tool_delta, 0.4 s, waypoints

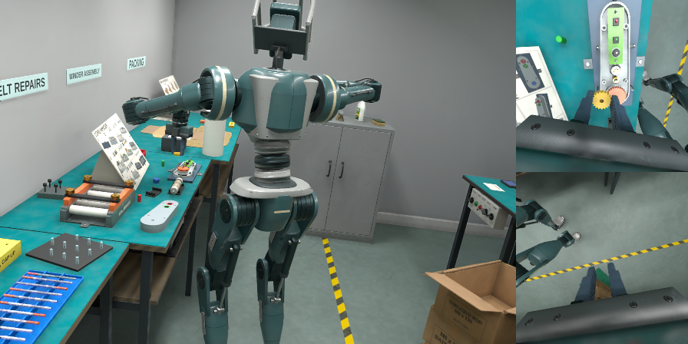R 215 399 1983, 0 100 0, 7 0 100, 22. L -290 536 1869, 0 100 -1, 95 0 -31, 30. Base. Camera 644, 4 30 95, 99 -12 0

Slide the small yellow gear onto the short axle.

R500500500 L522528541500501498492 B500500500
